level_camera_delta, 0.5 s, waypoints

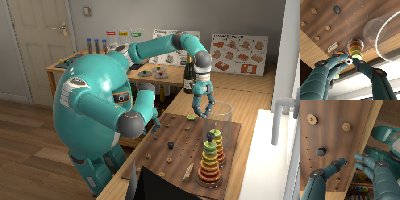R -53 765 1216, -3 98 18, -99 -6 12, 22, tips 0 -20 145, 12 19 146, -12 19 146. L 196 635 1130, 3 98 -17, 87 6 48, 9, tips 0 14 145, 12 -13 146, -12 -13 147. Base. Camera 880, -3 44 90, 100 6 0

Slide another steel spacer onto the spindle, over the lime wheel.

R500500500500500500499t500500500i500500500m500500500 L546486472500503499491t500496499i500502499m500504499 B500500500
